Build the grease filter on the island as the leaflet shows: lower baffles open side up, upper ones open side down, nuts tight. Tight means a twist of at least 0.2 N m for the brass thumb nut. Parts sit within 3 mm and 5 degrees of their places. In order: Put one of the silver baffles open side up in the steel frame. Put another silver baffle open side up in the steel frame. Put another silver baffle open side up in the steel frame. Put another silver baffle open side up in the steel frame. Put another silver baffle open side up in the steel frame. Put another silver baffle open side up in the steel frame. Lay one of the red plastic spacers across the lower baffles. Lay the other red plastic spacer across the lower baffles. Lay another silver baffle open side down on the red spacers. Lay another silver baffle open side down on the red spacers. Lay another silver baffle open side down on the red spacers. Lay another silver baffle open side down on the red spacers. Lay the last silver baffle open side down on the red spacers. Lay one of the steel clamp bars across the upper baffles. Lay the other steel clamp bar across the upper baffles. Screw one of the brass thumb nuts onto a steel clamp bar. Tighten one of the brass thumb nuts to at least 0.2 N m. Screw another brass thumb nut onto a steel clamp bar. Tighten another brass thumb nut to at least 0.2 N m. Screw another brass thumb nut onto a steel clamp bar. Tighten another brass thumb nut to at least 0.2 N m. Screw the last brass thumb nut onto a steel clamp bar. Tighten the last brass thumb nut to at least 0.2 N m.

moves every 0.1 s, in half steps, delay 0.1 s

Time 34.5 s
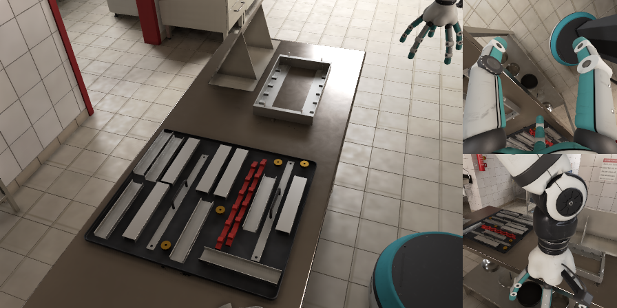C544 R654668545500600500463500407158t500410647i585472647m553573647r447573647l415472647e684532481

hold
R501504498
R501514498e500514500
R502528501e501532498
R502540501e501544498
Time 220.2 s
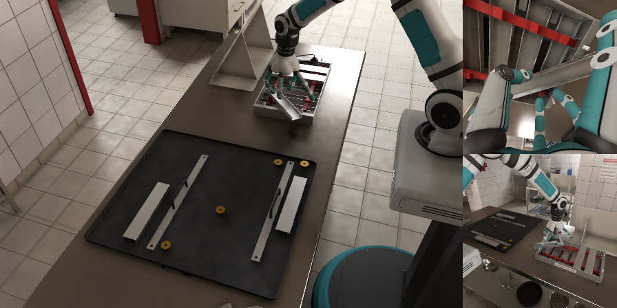C544 R536709549497600496415496447050t500467646i613463629m519527646r480527646l387463629e588584488

R500506478496524498500
R499506479496524498500
R500508487496516500500
R501516494
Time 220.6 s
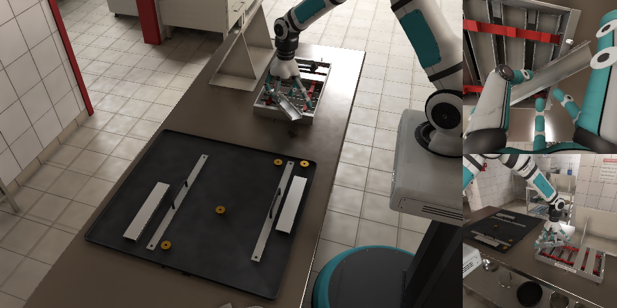C544 R536711544498600493407495464050t500467646i613463629m519527646r480527646l387463629e588584488

R503520499500502500500
R503518499
R501512498
R501508498
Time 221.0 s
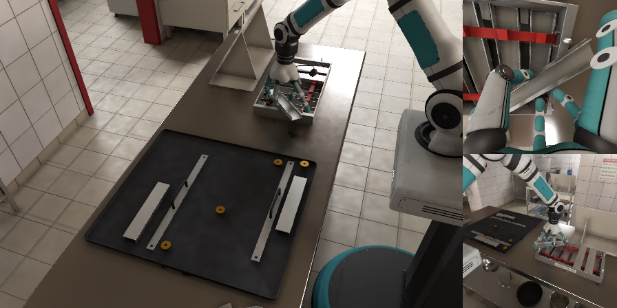C544 R536715544498600493406495465050t500467646i613463629m519527646r480527646l387463629e587586489

hold
R503500499
hold
Rt500503500m498497500r502498500
Rt500504500m497496500r502497500
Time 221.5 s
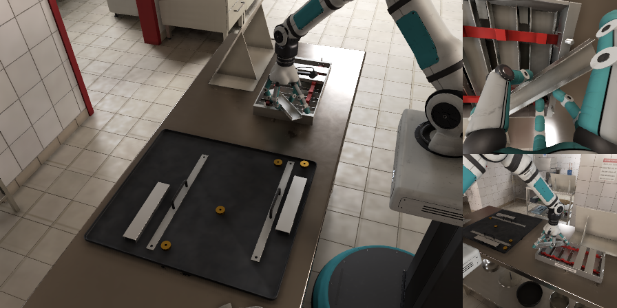C544 R536716544498600493406495465050t500468646i613463629m519527646r480527646l387463629e586586490

Rt500504500
Rt500504500m497496500r502497500
Rt500499500m501500500r503497500
Rt500504498i499500501m498497498r502498499l501500501
Rt500509496i497501503m496493496r504494497l503501503
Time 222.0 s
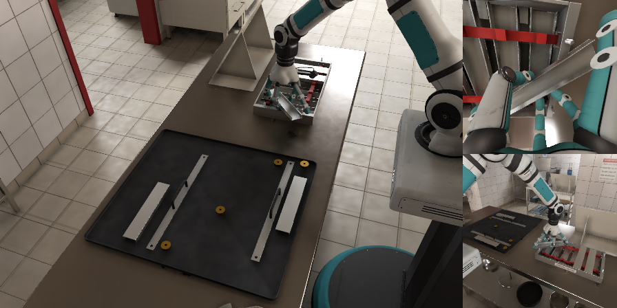C544 R536716544498600493406495465044t500470647i613463629m517524647r483524647l387463629e586586490

Rt500514494i494502505m493490495r505492496l505502505
Ri494502505l506502505
Ri494502505r504491496l506502505
Ri494502505m496490496l506502505
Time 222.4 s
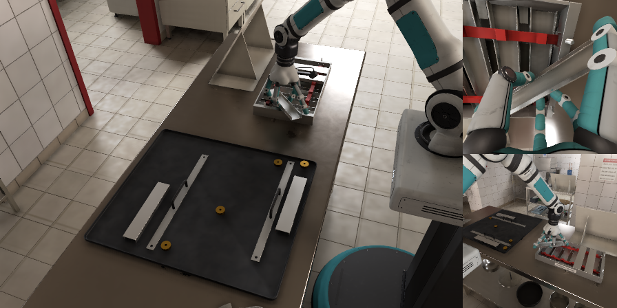C544 R536716544498600493406495465040t500472646i607465634m515523646r484523646l393465634e586586490

Ri494502504l506502505
Ri494502504l506502504
Ri494502504l506502504
R501498498i493502504l507502504
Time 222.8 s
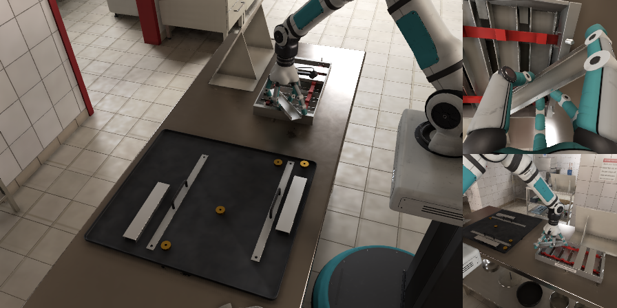C544 R536716544498600493406495465040t500472646i599468639m515523646r484523646l401468640e586586490

R500498496i493502504m497490497r503491497l507502504
Ri493502504l506502504
Ri494502503l505502503
hold
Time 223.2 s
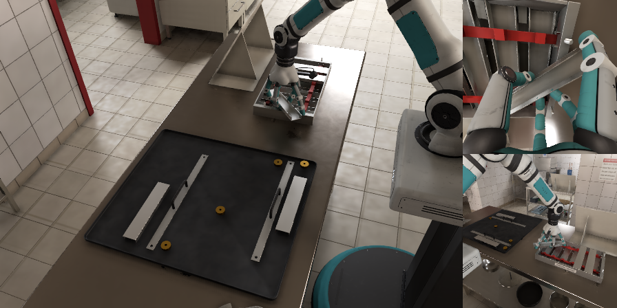C544 R536716544498600493406495465040t500472646i591470644m515523646r484523646l407470644e586586489

Rm497490496l501501500
R503496499l501501500
R503488499m498489496r502491496l502501501
R501478498
R501462498
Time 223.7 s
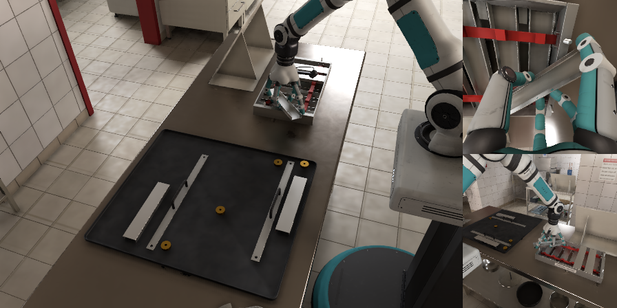C544 R536714544498600493406495465040t500472646i590470644m516523646r484523646l409470644e587585489

R499454493500498500500
R492460480500494500500
R483474464500490500500
R474486446501486498500
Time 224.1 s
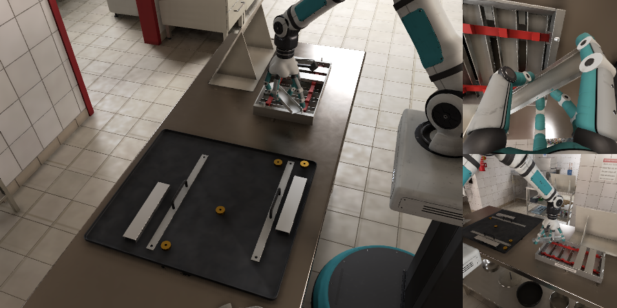C544 R534706540498600493408495461040t500472646i590470644m516523646r484523646l409470645e588581484

R466494431501482498500
R459498415502478501500
R456498407502476501500r501490496
R455498404502474501500
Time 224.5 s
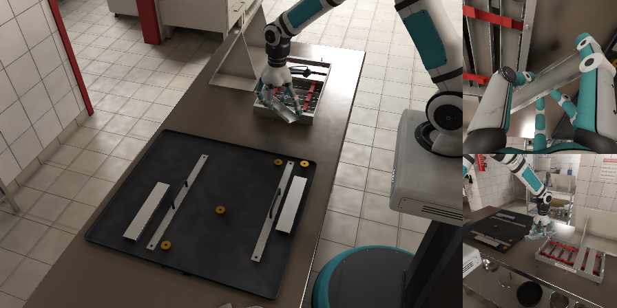C544 R525706523499600494415496447040t500472646i590470644m515523646r484523645l410470645e585578476

R453498403502474501500m499488496l501501500
R453498403502476501500
R452496405502476501500
R454498406502474501500
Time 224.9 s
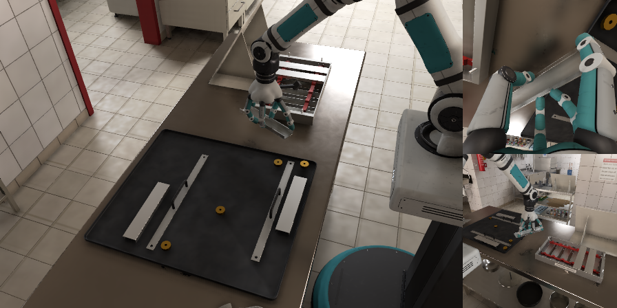C544 R516706505500600496425497434039t500472646i590470644m516522646r484523645l410470644e583576469

R454498406502474501500
R454498406502476501500
R454498406502476501500
R455498404500474500500t500513494m500488496r499490497
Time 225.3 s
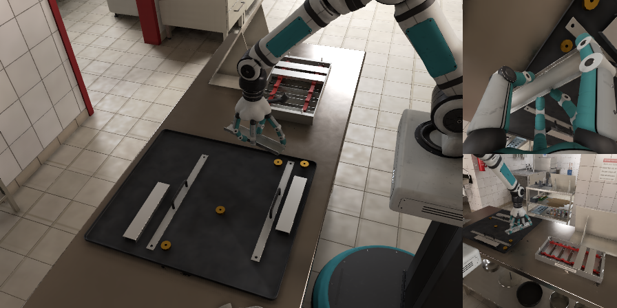C544 R506706484501600498439499421039t500472646i590470644m516522646r484523645l410470644e578576460

R454498406500474500500
R455502409501476503500
R460508416501478503500
R467518429501480503500
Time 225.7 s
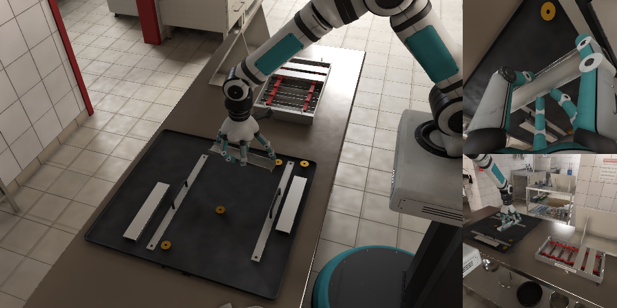C544 R495707462500600500456500410039t500472646i590470644m516522646r484522645l410470644e572579449

R474528446500484500500
R483534464500490500500
R492532480499494502500
R499520493
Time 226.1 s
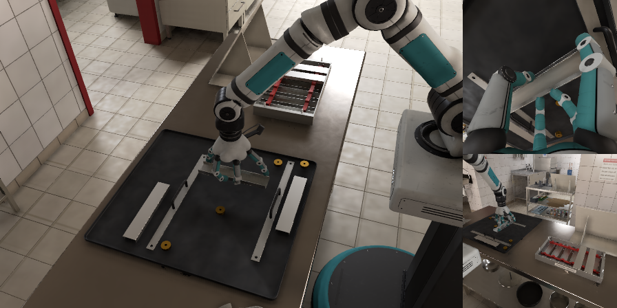C544 R490714453500600501464501407039t500472646i590470644m516522646r484522645l410470644e566583446

R503512499
hold
hold
Rm501488495r498490497l501501501
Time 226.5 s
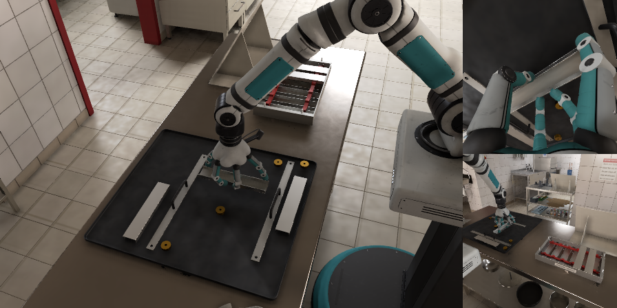C544 R490716452500600500464500407039t500472646i590470644m516522646r484522645l410470644e565584446

hold
hold
hold
R503498504
hold
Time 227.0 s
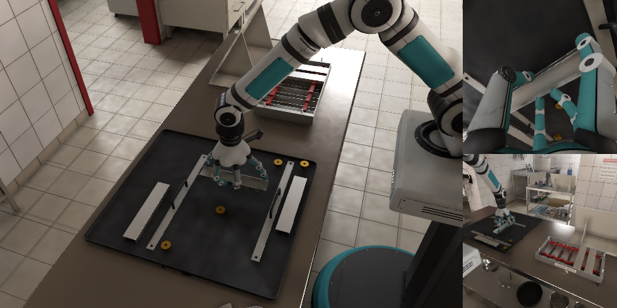C544 R490716452500600500464500407040t500472646i590470644m516522646r484522645l410470645e565584446

hold
hold
R506512501504500500500
R509526500510500498500
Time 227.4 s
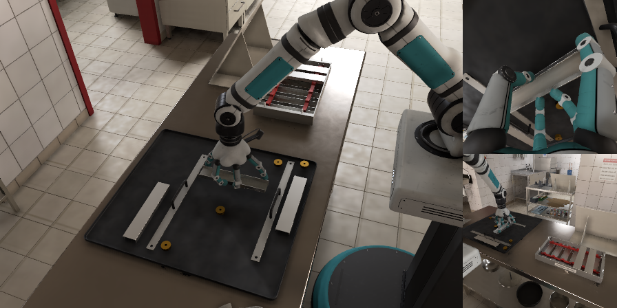C544 R490717453500600501464501407040t500472646i590470644m516522646r484522645l410470645e565585446

R507528499
R504522500
R504516502m502488496r497491497
R504510502
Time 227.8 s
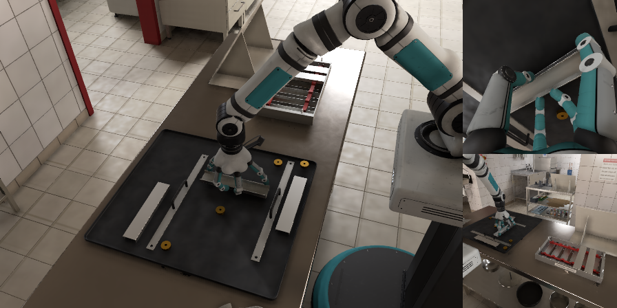C544 R491723453501600505464504407040t500472646i590470644m516522646r484522645l410470645e562587445

R502504501
R502502501
hold
hold
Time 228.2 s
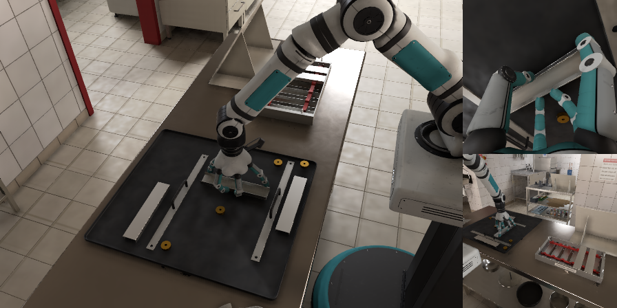C544 R491724453501600505464505407040t500472646i590470644m516522646r484522645l410470645e562588445

hold
R508494515
R513494527
R515496532
R516498531
